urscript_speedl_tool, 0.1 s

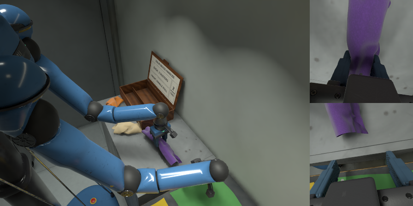R 159 808 474, -28 83 49, 88 2 47, 94. L 28 813 639, 1 100 0, 84 -1 54, 40. Base. Camera 880, 0 65 76, 100 0 0

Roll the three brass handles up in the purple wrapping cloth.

speedl(in_tool([0.000, 0.000, 0.000, 0.00, 0.00, 0.00]), a=5) # right
rq_move(1) # right
speedl(in_tool([-0.002, -0.005, -0.001, 0.00, 0.00, 0.00]), a=5) # left
rq_move(170) # left
set_base([0.000, 0.000, 0.00])
